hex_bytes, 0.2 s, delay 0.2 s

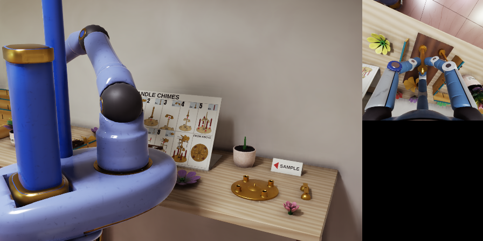R -507 456 1484, 0 100 0, -82 0 58, 8, tips 0 -13 146, 11 6 146, -10 6 146. Base. Camera 598, 0 27 96, 100 -1 0

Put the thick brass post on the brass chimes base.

7645EC7537FA810722FFF80081A7F37E67F37F280D7F37F3800800800
